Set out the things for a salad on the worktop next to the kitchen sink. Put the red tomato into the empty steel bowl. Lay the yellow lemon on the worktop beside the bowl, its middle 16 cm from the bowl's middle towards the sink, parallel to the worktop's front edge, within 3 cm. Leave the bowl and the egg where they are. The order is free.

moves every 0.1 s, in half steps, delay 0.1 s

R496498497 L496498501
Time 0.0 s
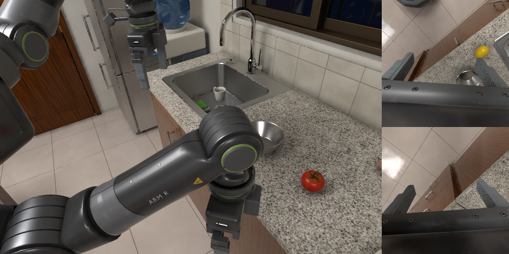C538 R504605307500600500531500595110e437576294 L467573402500600500531500595110e423490454

R496504497 L494502499
R496516497e504512499 L494516499e503514496
R496532499e504530499 L496532501e502534498
R496544499e502540498 L496544501e503540496
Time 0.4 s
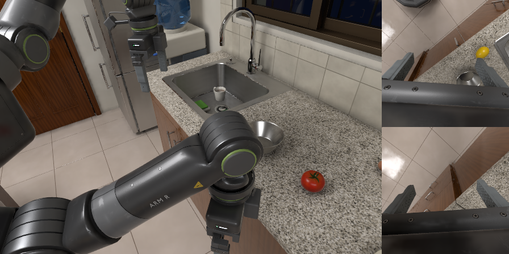C538 R504608307500600500531500595110e437578294 L466576402500600500531500595110e423491454

R496550499e500540500 L496550499e507532491
R496544497e502538498 L496544499e505532493
R496538497e504534499 L496536499e503536496
R496536497e504534499 L494536499e502538498
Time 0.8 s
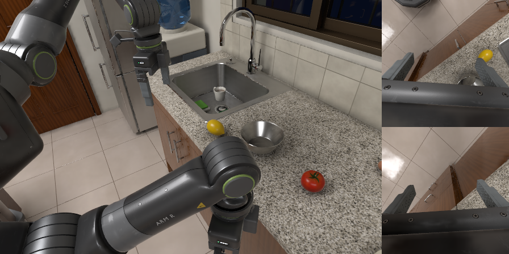C538 R505618307500600500531500595110e437588294 L467586402500600500531500595110e424500454

R496534499e504534499 L494534501e500540500
R496522499e506528497 L496522501e497540504
R496508499
hold
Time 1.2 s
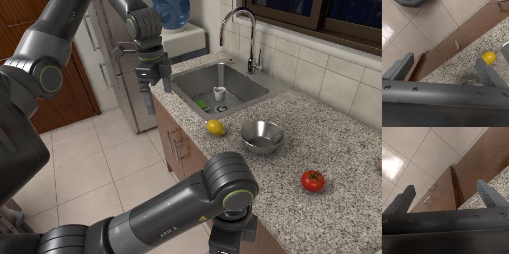C538 R504625307500600500531500595110e437596294 L467593402500600500531500595110e423509454

L494498499
hold
hold
hold
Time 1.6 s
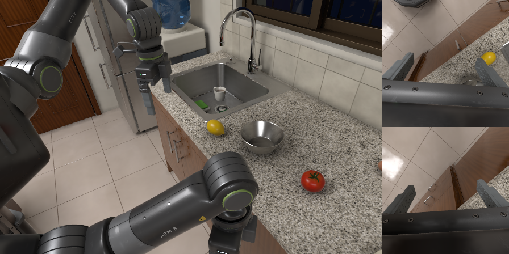C538 R504625307500600500531500595110e437596294 L466592402500600500531500595110e423509454

L502502500496492499500
L513506496488478502500
L527514492477460505500
L543522494469442508500
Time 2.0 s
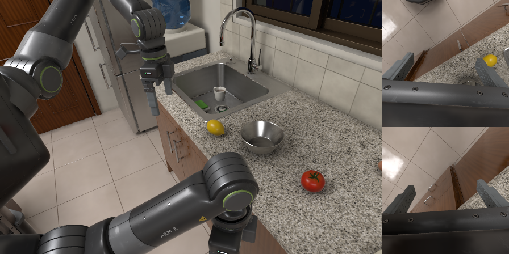C538 R504625307500600500531500595110e437596294 L469594401499600493519507598110e424512456

L557528500462424513500
L569534511457408518500
L577544529453398522500e497586536
L578554551452390528500e484608542
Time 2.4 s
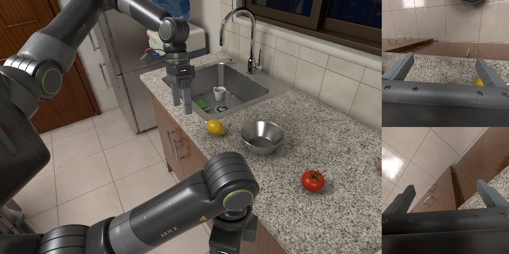C538 R504625307500600500531500595110e437596294 L484601402501593463457534584110e426524462

L572564576451384534500e477608535
L563574599453382534500e470602528
L545584617457386535500
L524588624461396533500
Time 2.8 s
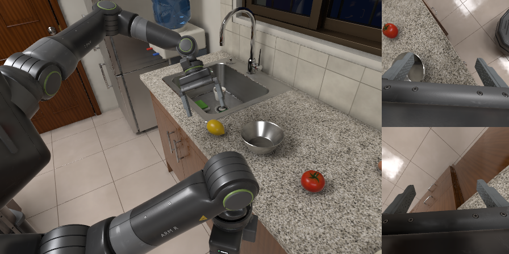C538 R505625307500600500531500595110e437596294 L501617421524577441406532504110e421546469

L504584620466408530500
L492574606472424525500
L485556581479444517500
L485536550488464511500
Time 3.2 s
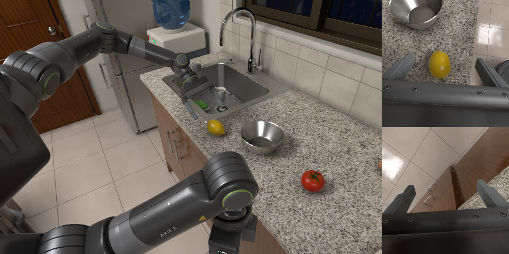C538 R504625307500600500531500595110e437596293 L502635446546570445420505440110e412562472

L489514521495484505500
L494500503
L496496497
hold
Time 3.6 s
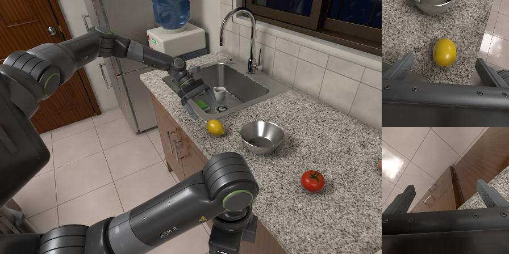C538 R504625307500600500531500595110e437596293 L501639451549570448428499431110e409566473

hold
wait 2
L492494497
L490492497
hold
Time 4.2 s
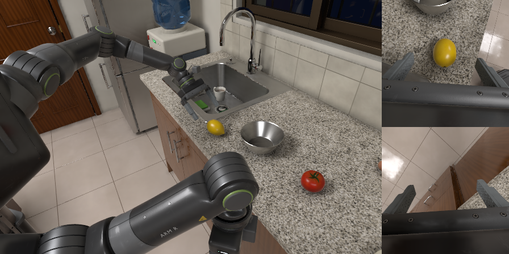C538 R504625307500600500531500595110e437596293 L501639451549570448428500431110e409565473

hold
hold
L505514491500498500463
L515534480
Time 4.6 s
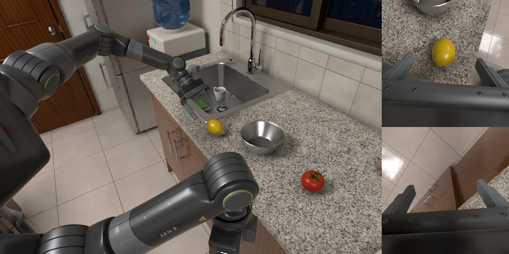C538 R504625307500600500531500595110e437596293 L501639451549570448428500431110e409564473

L522546475500500498500
L524550473
L520544474
L515536478
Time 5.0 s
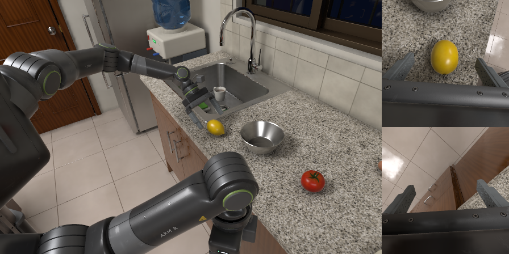C538 R504625307500600500531500595110e437596293 L506648446550570448428500431102e410582469

L512526483
L508518489
L501508494
L498500498
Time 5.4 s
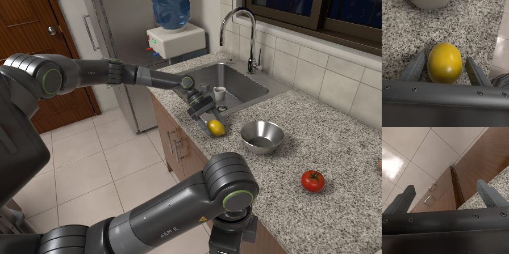C538 R504625307500600500531500595110e437596293 L509655442550570448428500431073e412592465

hold
hold
R496498497
hold
hold
L498498500
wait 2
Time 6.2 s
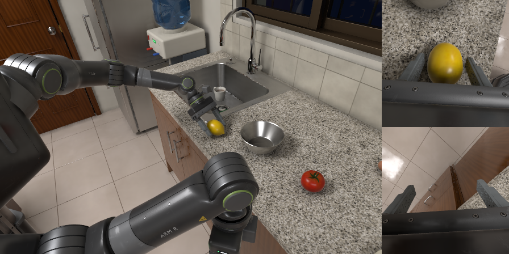C538 R504625307500600500531500595110e437596293 L510656442550570448428500431073e413593465

hold
L496496497500500500495
hold
L496498499500500500495
L498498500
L498496498500500500495
L496496497502500500495
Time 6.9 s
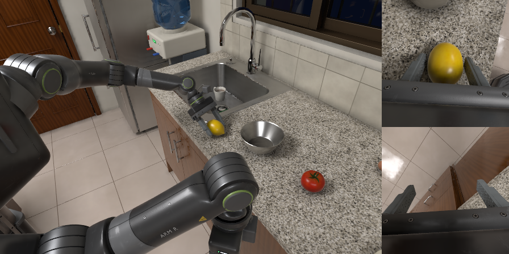C538 R504625307500600500531500595110e437596293 L510656442550570448428500431068e413593464

hold
L496498499500500500495
hold
L498498500500500500495
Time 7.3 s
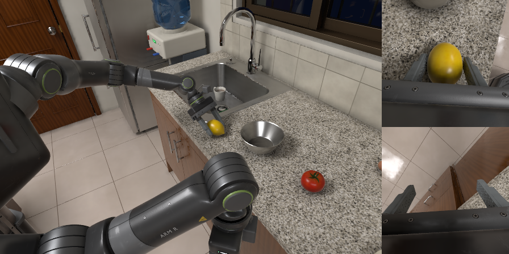C538 R504625307500600500531500595110e437596293 L509656442549570449428500431063e413593465

hold
L496496497500498498495
hold
L498496500500500500500
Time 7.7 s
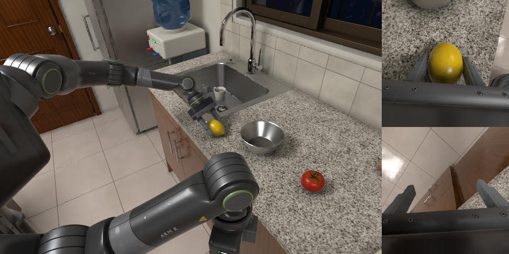C538 R504625307500600500531500595110e437596293 L510656442550570449428500430056e412593465

L498484500500500500495
L498462502500498500495
L515450512500492500504
L545448524500484500500
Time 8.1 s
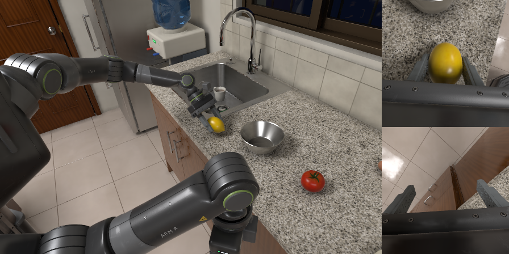C538 R504625307500600500531500595110e437596293 L510651443550570450429500429055e412590466

L568458533500480500500
L578474537500478500500
L570490532500478498500
L555498526500484498500
